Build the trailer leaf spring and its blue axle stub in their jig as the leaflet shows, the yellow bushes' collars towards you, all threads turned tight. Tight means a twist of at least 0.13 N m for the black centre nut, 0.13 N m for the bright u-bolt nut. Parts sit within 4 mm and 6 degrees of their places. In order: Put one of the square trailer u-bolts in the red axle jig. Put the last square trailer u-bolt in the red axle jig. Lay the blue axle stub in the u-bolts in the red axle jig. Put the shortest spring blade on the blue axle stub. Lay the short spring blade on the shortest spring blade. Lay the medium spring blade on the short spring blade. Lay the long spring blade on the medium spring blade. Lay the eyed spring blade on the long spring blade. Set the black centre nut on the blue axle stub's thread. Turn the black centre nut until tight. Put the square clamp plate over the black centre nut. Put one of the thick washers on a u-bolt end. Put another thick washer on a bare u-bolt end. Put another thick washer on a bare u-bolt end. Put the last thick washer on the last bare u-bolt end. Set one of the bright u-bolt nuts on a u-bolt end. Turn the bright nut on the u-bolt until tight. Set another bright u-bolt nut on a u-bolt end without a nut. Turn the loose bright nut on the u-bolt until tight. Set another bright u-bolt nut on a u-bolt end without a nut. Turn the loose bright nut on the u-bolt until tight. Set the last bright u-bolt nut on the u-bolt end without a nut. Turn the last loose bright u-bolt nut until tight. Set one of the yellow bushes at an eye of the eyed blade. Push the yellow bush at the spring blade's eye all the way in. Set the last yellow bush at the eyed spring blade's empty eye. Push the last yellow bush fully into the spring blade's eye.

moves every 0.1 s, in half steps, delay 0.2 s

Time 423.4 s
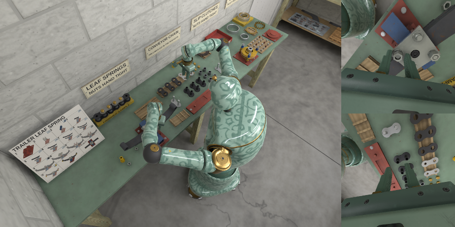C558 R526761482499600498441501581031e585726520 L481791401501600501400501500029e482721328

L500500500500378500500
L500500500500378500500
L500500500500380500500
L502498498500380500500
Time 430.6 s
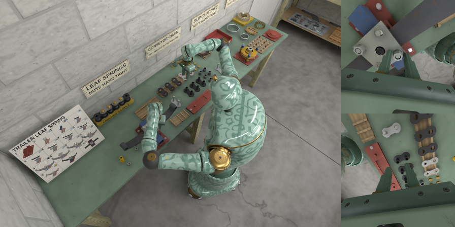C558 R526761482499600498441501581031e585726520 L481791401501600502599500488029e480735327

L502500500500620500500
L502500500500622502500
L502500500500622502500
L502500500500622500500
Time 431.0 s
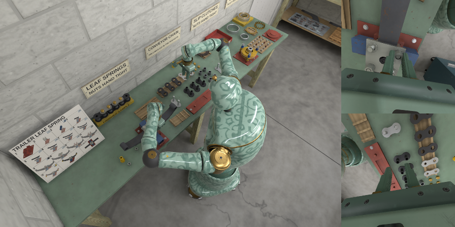C558 R526761482499600498441501581031e585726520 L481791401501600501557500418018e480730327

L502500500500620500500
L502500500500620500500
L502500500500622500500
L502498500500622500500
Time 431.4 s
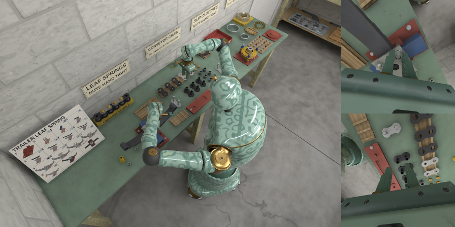C558 R526761482499600498441501581031e585726520 L481791401500600501473501404018e481726328

L502498500500622500500
L502498500500620500500
L502498500500620500500
L500498500500622500500
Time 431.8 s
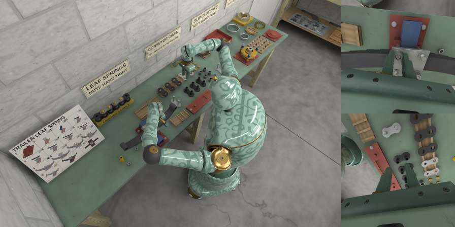C558 R526761482499600498441501581031e585726520 L481791401500600501409500459018e482722329

L500498500500622500500
L500498500500620500500
L500498500500620500500
L500498500500622500500
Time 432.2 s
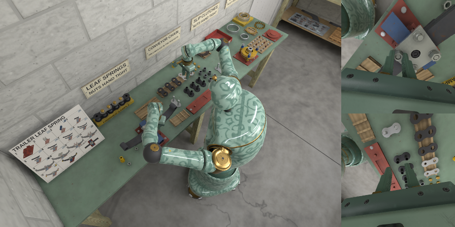C558 R526761482499600498441501581031e585726520 L481791401500600500410500543018e482719329

L500498500500622500500
L500498500500622500500
L502498500500622500500
L502498500502622502500
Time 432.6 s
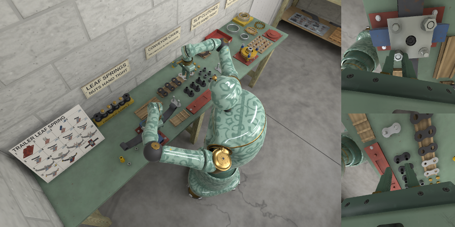C558 R526761482499600498441501581031e585726520 L481792401501600500475500597018e483717330

L502498500502614500500
L500498500500572500500
L500498500500520500511
L500498500500458500500
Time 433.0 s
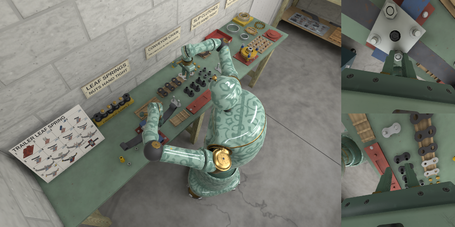C558 R526761482499600498441501581031e585726520 L481792401501600501554499584018e483716330

L502498500500408502500
L502500498500382500500
L502500498500378500500
L500500500500378500500
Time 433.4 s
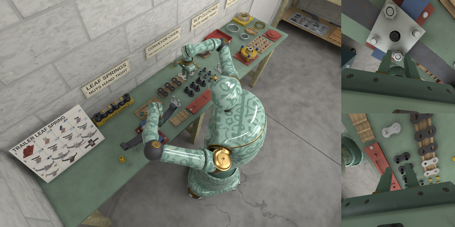C558 R526761482499600498441501581031e585726520 L481791401500600501518499598029e483717330

L502500500500380500500
L500498500500380500500
L500498500500378500500
L502500500500378500500
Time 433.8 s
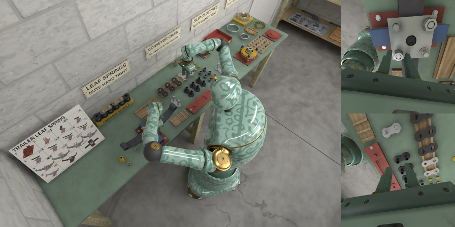C558 R526761482499600498441501581031e585726520 L481792401500600500436500577029e482719329

L502500500500380500500
L502498500500380500500
L500498500500378500500
L500500498500378500500
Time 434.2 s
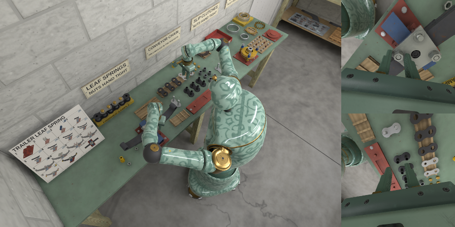C558 R526761482499600498441501581031e585726520 L481791401501600501400501501029e482721329

L500500500500378500500
L502500500498380500500
L502500500498380500500
L502498500500380500500
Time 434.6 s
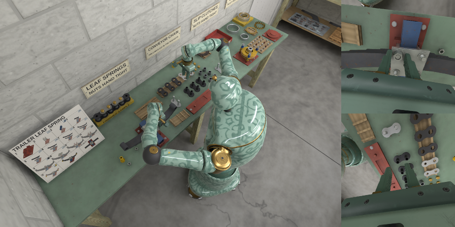C558 R526761482499600498441501581031e585726520 L481791401501600501436501424029e481725328

L500500500500378502500
L500500498500378500500
L502500500500378500500
L502498500500380500500
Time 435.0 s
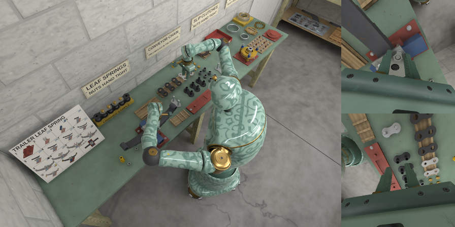C558 R526761482499600498441501581031e585726520 L481791401500600501517501401029e481729327

L502498500500380500500
L500498500500380500500
L500500500500386500500
L502500500500426500500
